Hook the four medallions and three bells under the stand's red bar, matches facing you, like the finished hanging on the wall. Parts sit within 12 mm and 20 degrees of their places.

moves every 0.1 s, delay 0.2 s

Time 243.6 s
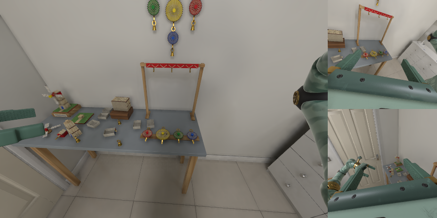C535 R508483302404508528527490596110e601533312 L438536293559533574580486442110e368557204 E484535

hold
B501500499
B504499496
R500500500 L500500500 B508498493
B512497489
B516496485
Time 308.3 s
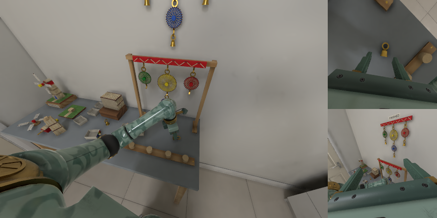C541 R554481283445508583582490556110e631530231 L518632347522597506521501402056e446599306 E524542

L499500500500500500500
hold
L500499500
L501500499500500500484
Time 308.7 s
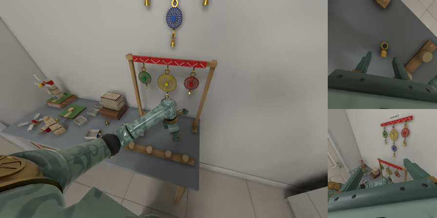C541 R554481283445508583582490556110e631530231 L518633347521598503518500402056e447598307 E524542

L503506499500498500500
L506512499501496501500e508506493
L508518498501495501500
L509520498501495500500
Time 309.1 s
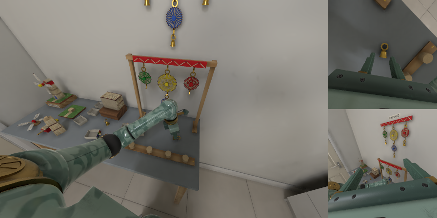C541 R554481283445508583582490556110e631530231 L519635347521598504520500402040e448598306 E524542

L506516499500497500500
L501510499
L500504500
hold
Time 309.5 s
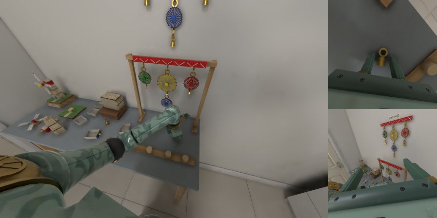C541 R554481283445508583582490556110e631530231 L522642346520598505525500403040e451601304 E524542

hold
hold
L500500499500500500473
hold
hold
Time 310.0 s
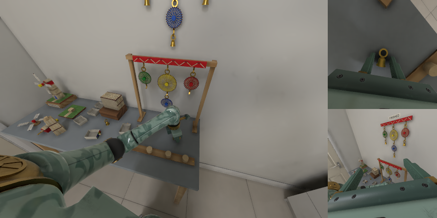C541 R554481283445508583582490556110e631530231 L522643346520598505525500403040e452601303 E524542

hold
L500498500
L500494500
L500487499501499499494
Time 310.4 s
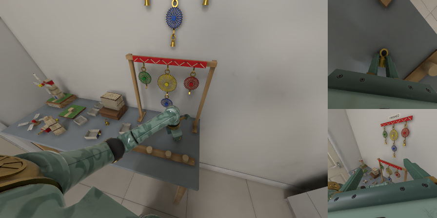C541 R554481283445508583582490556110e631530231 L522643346520598505525500403018e452601303 E524542

L499480496502498498500
L498474489504496496500
L498470480507494494500e484509489
L498469472511491491500e480515481
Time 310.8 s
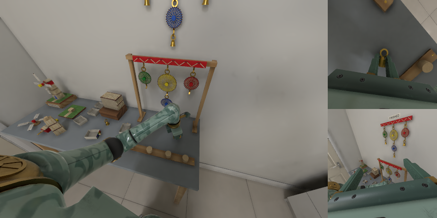C541 R554481283445508583582490556110e631530231 L522637345522597508527502404018e450600304 E524542

L497470464515488488500e477518473
L496471459517486486500e478519467
L496471458517485485500e482519463
L499472466517486484500e486515467
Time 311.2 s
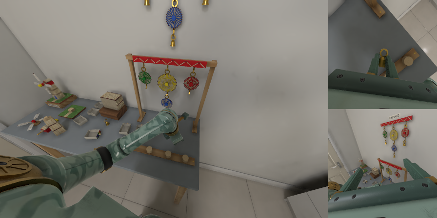C541 R554481283444508583582490556110e631530231 L521624332533590529542514410018e442606297 E524542

L504473480518487483500e489510476
L508474497518489482500e488503490
L510477513518492481500e485496502
L510478523519494481500e481492510
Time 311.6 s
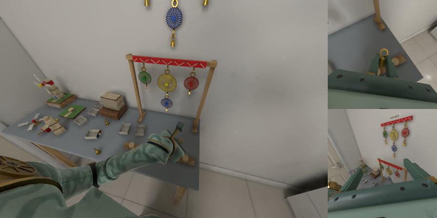C541 R554481283444508583582490556110e631530232 L521612321543570557563522425018e436612284 E524542

L508479528520494480500
L507479530520495480500
L507479531520495481500
L508478532520495481500
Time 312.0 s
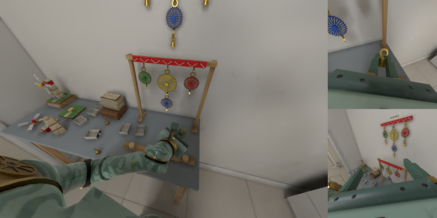C541 R554481283445508583582490556110e631530231 L525603330552538576576520438018e429610286 E524542

L509478533520495480500
L509479532520495480500
L509479531519495481500
L508480528518495482500
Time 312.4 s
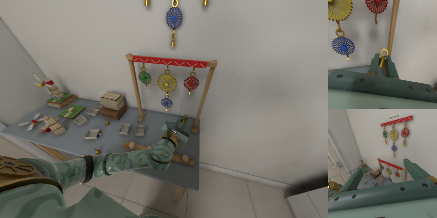C541 R554481283445508583582490556110e631530231 L528594344551500586585513450018e428608289 E524542

L507483525516496484500
L505487519513497488500
L503491513508498492500
L501494507505499495500
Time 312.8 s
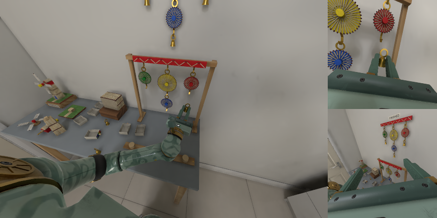C541 R554481283445508583582490556110e631530231 L531587356541467585591503458018e437609290 E524542

L500497502502499498500
hold
hold
hold
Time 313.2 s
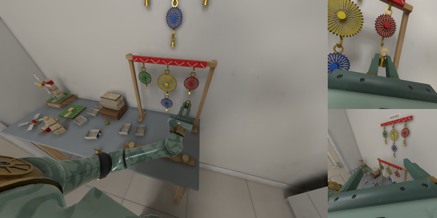C541 R554481283445508583582490556110e631530231 L532585358537460584591500459018e441608292 E524542

L501494503499504499500
L502489507498509498500
L503484511497512497500
L503484514497512497500
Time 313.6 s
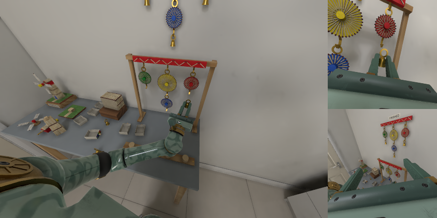C541 R554481283445508583582490556110e631530231 L532584359539460583591499458018e441608293 E524542

L504489515498508498500
L503498514500504500500
L502504510
L501505507500500500500
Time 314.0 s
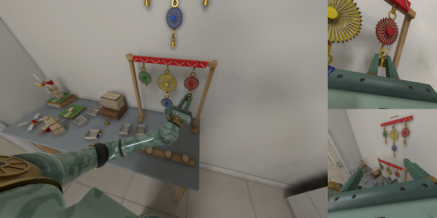C541 R554481283445508583582490556110e631530231 L534578365550461577582494444018e437603299 E524542

L501505503
L501503501
hold
hold
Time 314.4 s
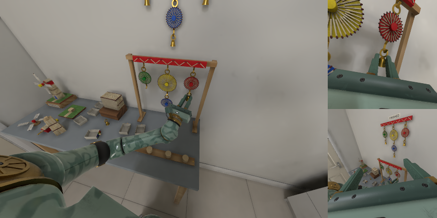C541 R554481283445508583582490556110e631530231 L534580367551461577582495443018e438602301 E524542

L499500499
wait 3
L500499500500500500513
hold
hold
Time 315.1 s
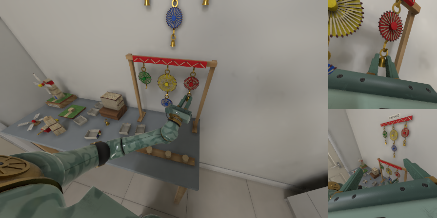C541 R554481283445508583582490556110e631530231 L534580367551461577582495443018e438603300 E524542

hold
L499500498
L498500494
L494500490499499500500
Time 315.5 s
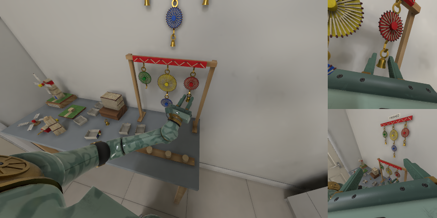C541 R554481283445508583582490556110e631530231 L534580367551461577582495443031e438603301 E524542

L488501486498497500500
L478503485496494500500
L466505486492491499500
L453507490489487498500e476508476
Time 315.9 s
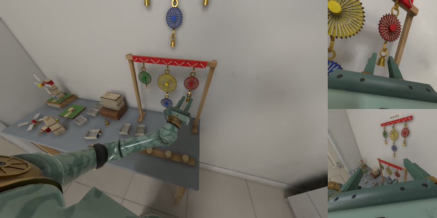C541 R554481283445508583582490556110e631530231 L532581364549462579583494445031e435604298 E524542

L444510495486484498500
L438511498484482498500
L436512499483481499500
L434513498483480499500
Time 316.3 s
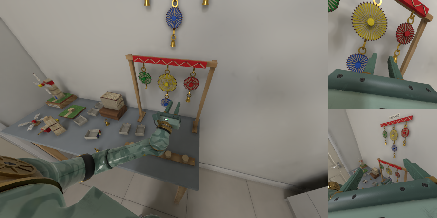C541 R554481283444508583582490556110e631531231 L513584360534475591591485462031e426608288 E524542

L434513498483479498500
L434514499483479498500
L436516501483480498500e493504478
L438520504484480499500
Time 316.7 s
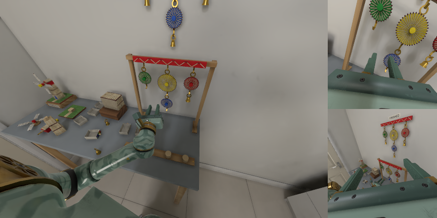C541 R554481283444508583582490556110e631531231 L490589359512495599597478488031e418610275 E524542

L439524508484480499500
L442527510484481498500
L443529512483481498500
L443531514483480499500
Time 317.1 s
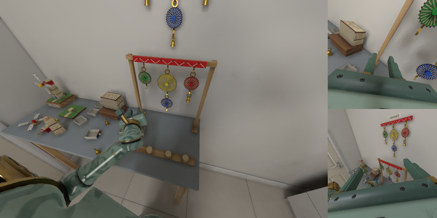C541 R554481283445508583582490556110e631530231 L461598360481522596594477524031e416611267 E524542

L444531514484481499500
L445530513484481498500
L445529512484481498500
L450527510485483498500
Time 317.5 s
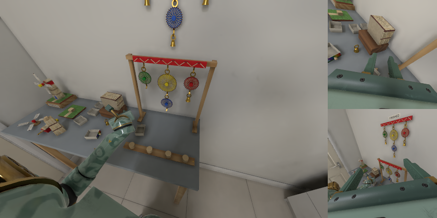C541 R554481283445508583582490556110e631530231 L440609365461541582585483549031e419612267 E524542

L456524509487485499500
L467519507490488499500
L478512505493491499500
L487506502496495499500
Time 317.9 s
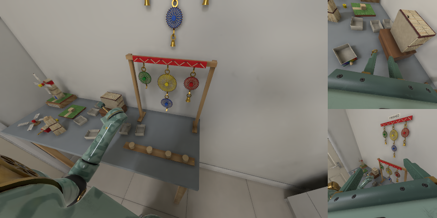C541 R554481283445508583582490556110e631530231 L418621370445558560570494571031e423612274 E524542

hold
hold
L500500500
hold
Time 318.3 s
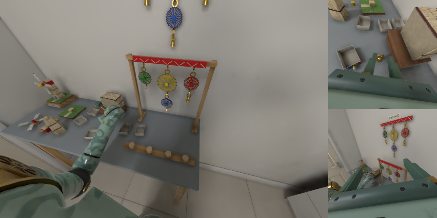C541 R554481283445508583582490556110e631530231 L409626372440564548562500578031e424611278 E524542

L499503501
L497508502
L494516503
L492523504501501500500
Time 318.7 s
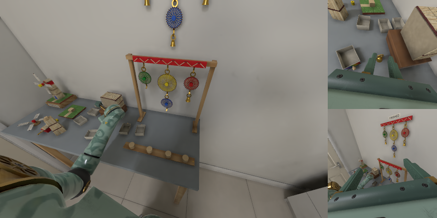C541 R554481283445508583582490556110e631530231 L409627373440564548562500578031e424611278 E524542

L492526504502501500500
L493525504
L495520503
L498513501
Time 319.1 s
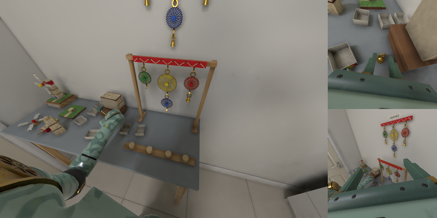C541 R554481283445508583582490556110e631530231 L406636374440563549563499578031e421610277 E524542

L500506500
hold
hold
hold
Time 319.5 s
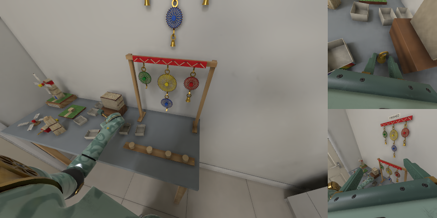C541 R554481283445508583582490556110e631530231 L405641375440563549563499578031e419610278 E524542

L500500499500500499482
hold
hold
hold
L500497500500500500495
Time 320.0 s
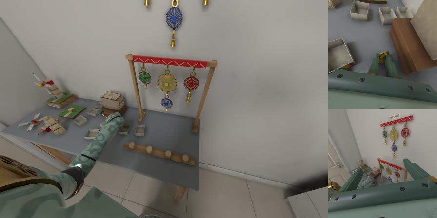C541 R554481283445508583582490556110e631530231 L405641375441563549563498578018e419610277 E524542

L500493500
L499485500
L499477500
L502469500500501500500
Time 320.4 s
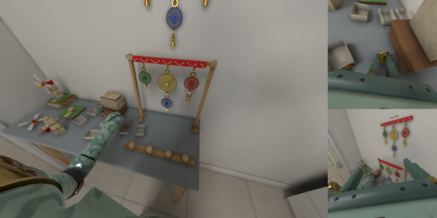C541 R554481283445508583582490556110e631530231 L405640375441564549563498578017e419610277 E524542

L506465500500503500500
L513463501500508500500
L521464501500513501500
L531466500500519501500
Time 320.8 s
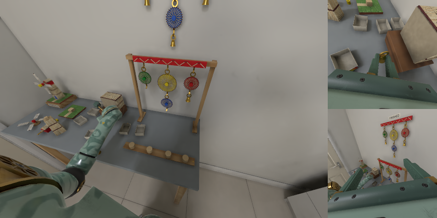C541 R554481283445508583582490556110e631530231 L407626375443564552566498575017e420610278 E524542

L540468500500524500500
L545469500500527500500
L548470499500529500500
L549470498500530500500
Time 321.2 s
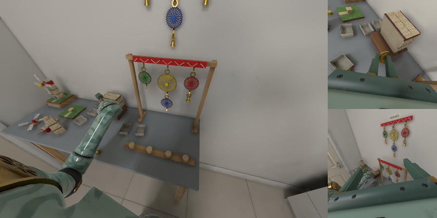C541 R554481283445508583582490556110e631530231 L421612375459563567585499553017e418609278 E524542

L549469498500529500500
L549469498500529500500
L549469497499529499500
L550469497499530499500
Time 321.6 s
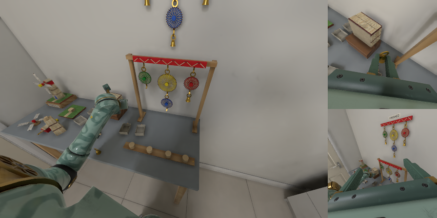C541 R554481283445508583582490556110e631530231 L442599374489562578599500514017e413606281 E524542

L550469496500530499500e499484526
L547470495500528500500e502485526
L541473495500524500500e504485525
L532479496500519499500e503487520
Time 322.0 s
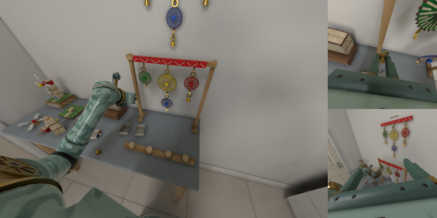C541 R554480283445508583582490556110e631530231 L460587373518562576597501476017e411600290 E524542

L522486498499514499500e503490514
L512492499499508499500
hold
L501499499
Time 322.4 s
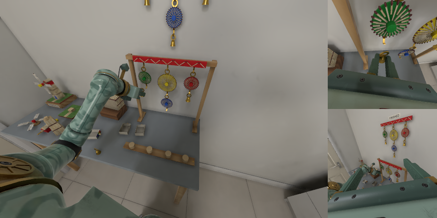C541 R554481283445508583582490556110e631530231 L475578371540563567586501448017e413594299 E524542

hold
hold
L502502504500501500500
L504504509500502499500
L505505514499502499500
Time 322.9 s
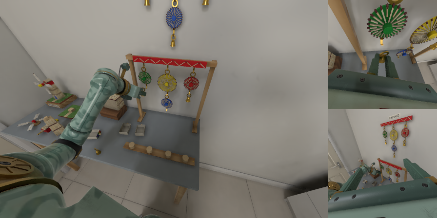C541 R554481283445508583582490556110e631530231 L475578371541563566585501447017e413594300 E524542

L505504515499502499500
L504504514
L503504511e509503503
L502504507
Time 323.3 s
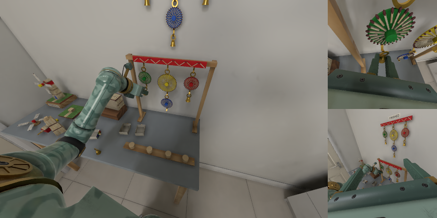C541 R554481283445508583582490556110e631530231 L478580377544563564583499445017e415594302 E524542

L501504504
L500504502
L500503501
hold
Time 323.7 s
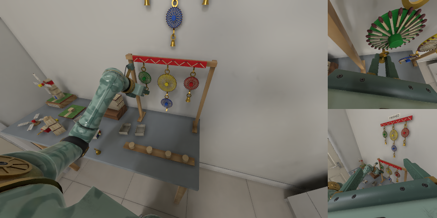C541 R554480283445508583582490556110e631530231 L478582380544563564583499445017e418594302 E524542

L500500499
hold
hold
L500499500500500500523
hold
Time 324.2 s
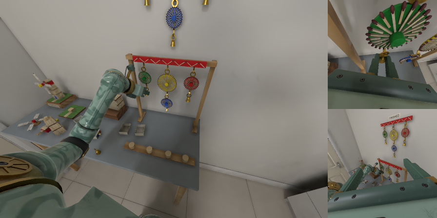C541 R554480283445508583582490556110e631530231 L478583380544563564583499445017e418595302 E524542

hold
hold
L499500499
L499500496
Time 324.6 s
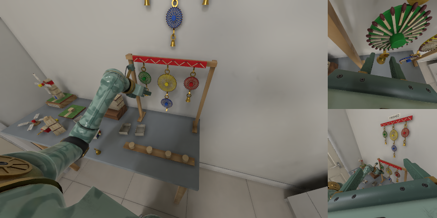C541 R554480283445508583582490556110e631530231 L478582380544563564583499445040e418595302 E524542

L497500491
L493502484500499500500
L487505478500498500500e487507482
L479512473500496500500e483511472
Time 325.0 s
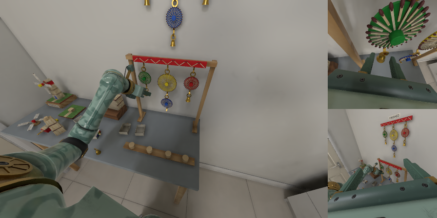C541 R554480283445508583582490556110e631530231 L478583378544563564583499445040e417595301 E524542

L472519470499493500500e479513462
L464526471499491501500e479514453
L457531474499489501500e482514446
L453533478499489501500e487513443
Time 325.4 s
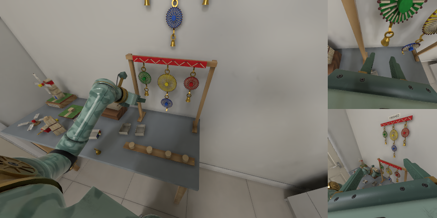C541 R554480283444508583582490556110e631530231 L470588367540563567586498450040e409599290 E524542

L450534481498488501500e492511443
L449534482498488501500e496508444
L449533480499489501500e499505444
L450531475499489501500e502501443
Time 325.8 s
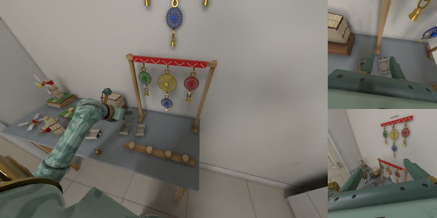C541 R554481283444508583582490556110e631531231 L451601358529564571593498464040e404605266 E524542

L452529471499489501500e505498444
L454529467499490501500e503491443
L457529463499490502500e490476443
L464527458499490502500e484465444
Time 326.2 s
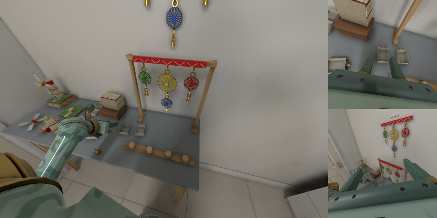C541 R554481283444508583582490556110e631530231 L431614348517565574598498479040e404605242 E524542

L471525455499491501500e494467446
L481521458500492500500e511478453
L489518463500493500500e520487460
L496513472e519492473
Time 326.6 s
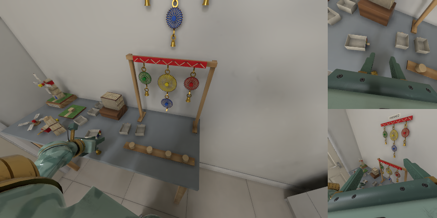C541 R554481283444508583582490556110e631531231 L415626331506567574600499493040e401594219 E524542

L499508482499498501500e514496483
L500504491e507498492
L500501497500499500500
L500500500
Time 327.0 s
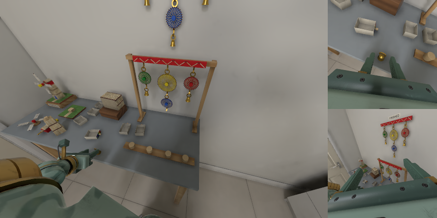C541 R554480283445508583582490556110e631530231 L412631320501567575600500499040e408589206 E524542

hold
hold
hold
L500505504e494500505
L501511509501500499500e489501510
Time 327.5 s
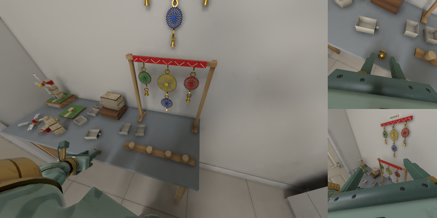C541 R554480283445508583582490556110e631530231 L412632318500567575600500501040e409589205 E524542

L501517512e488503514
L501519512501500499500e491505514
L501516508e493503510
L500510502e495500505
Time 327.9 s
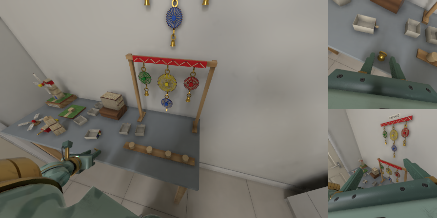C541 R554480283445508583582490556110e631530231 L413635321500566575600499501040e406590209 E524542

L500504500e497499501
hold
hold
hold
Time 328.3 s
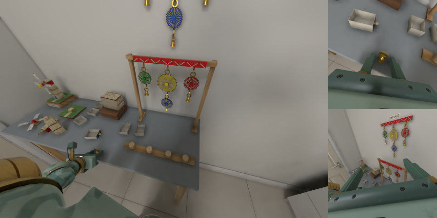C541 R554481283445508583582490556110e631530231 L413641324501566575600498501040e404590211 E524542

L500500500500500500473
hold
hold
hold
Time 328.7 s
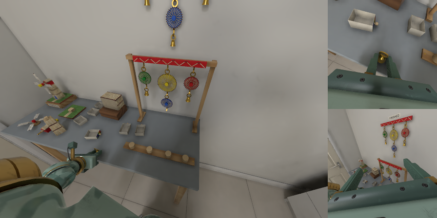C541 R554480283445508583582490556110e631530231 L413641324501566575600498501018e404590212 E524542

L500497499
L500493499500500500495
L501487502
L503481507
